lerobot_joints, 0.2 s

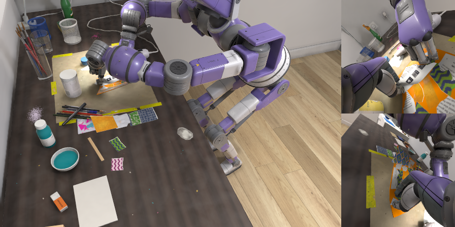R joints 109 60 -58 127 -103 71 -160, 497 -130 16, 0 0 -100, 71 70 1, 17, tips 14 31 124, 21 62 125, 4 63 125, -12 57 122. L joints 130 3 -80 55 106 -67 -52, 628 -128 19, 13 -2 -99, 12 99 0, 0, tips 17 -33 124, 17 -51 125, 7 -45 64, -10 -43 57. Torso joints 182. Camera 788 844 770, -32 -63 -71, -89 45 0
{"right_j1.pos": 108.9, "right_j2.pos": 59.9, "right_j3.pos": -57.9, "right_j4.pos": 127.1, "right_j5.pos": -103.3, "right_j6.pos": 71.4, "right_j7.pos": -160.2, "right_grip.pos": 17, "right_thumb_x.pos": 14.3, "right_thumb_y.pos": 31.1, "right_thumb_z.pos": 124.0, "right_index_x.pos": 21.0, "right_index_y.pos": 62.1, "right_index_z.pos": 125.0, "right_middle_x.pos": 3.9, "right_middle_y.pos": 63.3, "right_middle_z.pos": 125.5, "right_ring_x.pos": -12.4, "right_ring_y.pos": 56.9, "right_ring_z.pos": 121.8, "left_j1.pos": 129.7, "left_j2.pos": 3.3, "left_j3.pos": -80.0, "left_j4.pos": 55.1, "left_j5.pos": 106.3, "left_j6.pos": -67.0, "left_j7.pos": -51.5, "left_grip.pos": 0, "left_thumb_x.pos": 16.9, "left_thumb_y.pos": -33.1, "left_thumb_z.pos": 124.2, "left_index_x.pos": 17.0, "left_index_y.pos": -50.7, "left_index_z.pos": 125.0, "left_middle_x.pos": 6.8, "left_middle_y.pos": -44.9, "left_middle_z.pos": 63.6, "left_ring_x.pos": -10.0, "left_ring_y.pos": -42.7, "left_ring_z.pos": 56.5, "t1.pos": 181.7}

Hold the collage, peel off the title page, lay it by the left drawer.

{"right_j1.pos": 108.4, "right_j2.pos": 60.0, "right_j3.pos": -58.2, "right_j4.pos": 127.2, "right_j5.pos": -103.5, "right_j6.pos": 71.1, "right_j7.pos": -160.3, "right_grip.pos": 14, "right_thumb_x.pos": 15.2, "right_thumb_y.pos": 32.2, "right_thumb_z.pos": 123.7, "right_index_x.pos": 21.0, "right_index_y.pos": 60.9, "right_index_z.pos": 125.2, "right_middle_x.pos": 4.1, "right_middle_y.pos": 61.4, "right_middle_z.pos": 124.8, "right_ring_x.pos": -12.4, "right_ring_y.pos": 57.4, "right_ring_z.pos": 121.8, "left_j1.pos": 130.0, "left_j2.pos": 2.1, "left_j3.pos": -79.4, "left_j4.pos": 51.8, "left_j5.pos": 106.6, "left_j6.pos": -67.8, "left_j7.pos": -53.6, "left_grip.pos": 0, "left_thumb_x.pos": 15.5, "left_thumb_y.pos": -38.8, "left_thumb_z.pos": 122.2, "left_index_x.pos": 18.0, "left_index_y.pos": -45.4, "left_index_z.pos": 122.9, "left_middle_x.pos": 6.8, "left_middle_y.pos": -44.9, "left_middle_z.pos": 64.6, "left_ring_x.pos": -9.9, "left_ring_y.pos": -42.7, "left_ring_z.pos": 57.3, "t1.pos": 181.6}
